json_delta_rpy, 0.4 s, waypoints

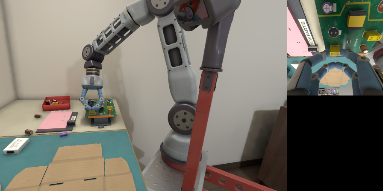R 711 115 874, -25 30 -92, -74 -67 -2, 20, tips 18 -18 146, 18 18 146, -18 6 142, -18 -5 142. Base. Camera 224 591 1129, 43 -87 -26, -88 -46 8

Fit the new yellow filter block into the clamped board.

{"arm": {"position": {"x": -0.1, "y": 0.1, "z": -2.1}, "rotation": {"roll": 0.0, "pitch": 0.5, "yaw": 0.5}, "grip": 0.04, "thumb": {"thumb_x": 0.0, "thumb_y": 17.0, "thumb_z": -7.1}, "index": {"index_x": 0.0, "index_y": -24.8, "index_z": -11.4}, "middle": {"middle_x": 0.0, "middle_y": -11.1, "middle_z": -5.5}, "ring": {"ring_x": 0.0, "ring_y": 10.8, "ring_z": -5.6}}}
